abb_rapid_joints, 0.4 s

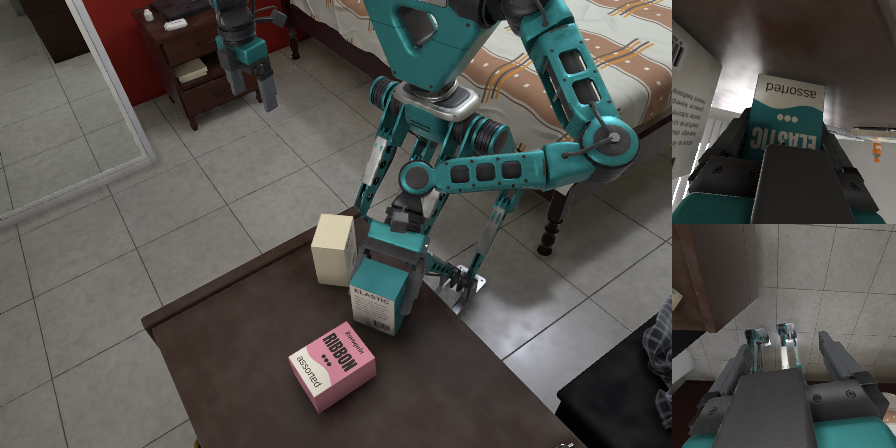R joints 97 40 -84 105 -82 99 -114, 430 -150 211, 0 0 -100, 0 -100 0, 94. L joints 49 54 -67 107 -164 69 77, 561 294 54, 74 21 -64, -28 96 0, 84. Torso joints 80. Camera 903 611 749, -44 -52 -73, -69 72 -10
T_ROB_R: MoveAbsJ [97.4,40.1,-84.2,105.0,-81.6,98.8,-114.2], vmax, fine, tool0;
T_ROB_R: g_MoveTo 94.0;
T_ROB_L: MoveAbsJ [49.1,53.5,-66.9,106.6,-163.7,68.7,76.6], vmax, fine, tool0;
T_ROB_L: g_MoveTo 83.8;
Set_torso [80.4];

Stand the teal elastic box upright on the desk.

T_ROB_L: MoveAbsJ [49.0,53.7,-67.0,106.7,-163.7,68.7,76.7], vmax, fine, tool0;
T_ROB_L: g_MoveTo 94.0;
